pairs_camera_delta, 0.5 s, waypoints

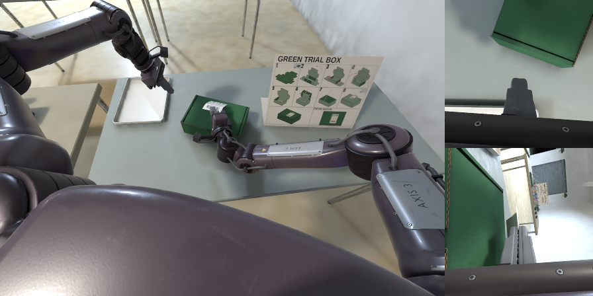R -38 -148 651, -26 -74 62, 6 -65 -75, 0. L -217 -241 685, 37 39 84, -3 91 -41, 0. Base. Camera 1440, 0 -50 -87

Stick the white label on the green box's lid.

R: position x=+0 y=+2 z=+4 rotation rx=-0.1 ry=-0.1 rz=+0.0 | L: position x=+0 y=+0 z=+0 | base forward=+0 left=+0 turn_left=+0.0
